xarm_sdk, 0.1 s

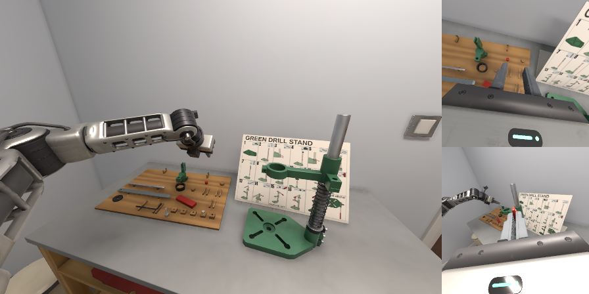R 411 -277 369, 60 80 -3, 80 -60 0, 5. L 580 295 233, 72 16 -68, 17 -98 -6, 33. Base. Head 22 20. Camera 126 35 448, 87 36 -34, 38 -92 0
right.set_servo_cartesian([410.9, -276.5, 369.4, 174.0, -88.1, 59.3])
right.set_gripper_position(37)
left.set_servo_cartesian([580.5, 295.4, 232.7, -175.2, -47.0, 6.0])
left.set_gripper_position(254)
base.move(0.0, 0.0, 0.0)
head.move(22.4, 20.1)

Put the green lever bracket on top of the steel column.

right.set_servo_cartesian([411.0, -276.4, 369.4, 169.9, -88.1, 63.4])
right.set_gripper_position(3)
left.set_servo_cartesian([588.7, 337.9, 200.4, -177.5, -49.0, 8.2])
